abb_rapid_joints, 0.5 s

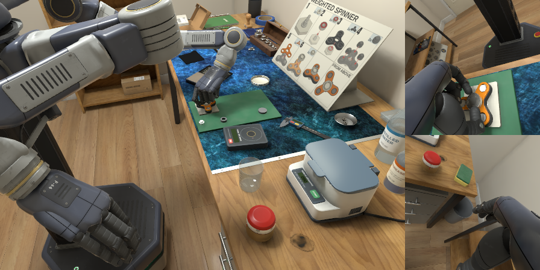R joints 11 100 89 124 -65 -100 -112, 267 -471 186, 0 0 -100, 94 -34 0, 96, tips 15 -12 123, 21 106 124, 4 106 125, -13 107 122, -28 104 102. L joints 10 57 -44 48 68 -116 -118, 488 102 29, -1 0 -100, 85 53 0, 13, tips 17 -28 106, 17 -66 108, 6 -45 62, -10 -42 56, -22 -42 51. Torso joints 502. Base. Camera 429 -732 594, 3 76 -65, 100 -9 -5
T_ROB_R: MoveAbsJ [10.6,100.1,89.4,123.7,-64.9,-100.1,-112.4], vmax, fine, tool0;
T_ROB_R: g_MoveTo 96.0;
T_ROB_R: Set_thumb [15.0,-12.0,123.1];
T_ROB_R: Set_index [21.1,105.7,124.2];
T_ROB_R: Set_middle [4.0,106.3,125.3];
T_ROB_R: Set_ring [-12.5,106.7,121.6];
T_ROB_R: Set_little [-28.2,104.4,102.2];
T_ROB_L: MoveAbsJ [10.1,57.0,-43.9,47.8,67.7,-115.6,-118.5], vmax, fine, tool0;
T_ROB_L: g_MoveTo 12.8;
T_ROB_L: Set_thumb [17.3,-27.6,106.5];
T_ROB_L: Set_index [17.4,-65.5,107.7];
T_ROB_L: Set_middle [6.5,-45.2,62.2];
T_ROB_L: Set_ring [-10.1,-42.2,56.0];
T_ROB_L: Set_little [-21.9,-42.2,51.0];
Set_torso [502.5];
Set_base [0.0,0.0,0.0];

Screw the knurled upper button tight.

T_ROB_R: MoveAbsJ [10.5,100.1,89.3,123.7,-64.9,-100.0,-112.3], vmax, fine, tool0;
T_ROB_L: MoveAbsJ [10.1,57.0,-44.1,47.6,67.5,-115.5,-119.3], vmax, fine, tool0;
T_ROB_L: g_MoveTo 13.1;
T_ROB_L: Set_thumb [17.5,-26.6,106.5];
T_ROB_L: Set_index [17.4,-66.6,108.2];
T_ROB_L: Set_middle [6.5,-44.4,62.9];
T_ROB_L: Set_ring [-10.1,-42.3,56.0];
T_ROB_L: Set_little [-21.3,-41.7,51.3];
Set_base [-0.1,0.2,0.0];
